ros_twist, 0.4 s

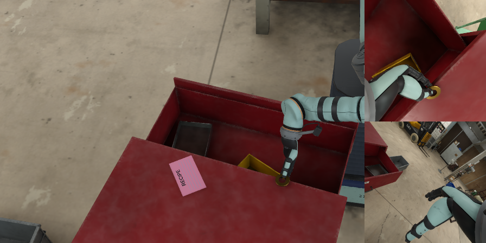R 405 20 486, 0 0 -100, 100 0 0, 81, tips 13 -10 103, 18 89 104, 3 90 105. L 350 612 208, 17 96 -24, 4 24 97, 0, tips 13 -33 104, 19 -44 105, 3 -46 105. Camera 329 1384 1471, 23 -58 -78, -97 -22 -12

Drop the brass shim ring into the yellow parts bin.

right_twist: {linear: {x: 0.000, y: 0.001, z: 0.000}, angular: {x: 0.00, y: 0.00, z: 0.00}}
right_gripper: {position: 0.081}
right_thumb: {thumb_x: 0.000, thumb_y: 0.000, thumb_z: 0.000}
right_index: {index_x: 0.000, index_y: 0.000, index_z: 0.000}
right_middle: {middle_x: 0.000, middle_y: 0.000, middle_z: 0.000}
left_twist: {linear: {x: -0.008, y: -0.045, z: 0.057}, angular: {x: 0.00, y: 0.00, z: 0.00}}
left_gripper: {position: 0.000}
left_thumb: {thumb_x: 0.000, thumb_y: 0.000, thumb_z: 0.000}
left_index: {index_x: 0.000, index_y: 0.000, index_z: 0.000}
left_middle: {middle_x: -0.001, middle_y: 0.002, middle_z: 0.000}
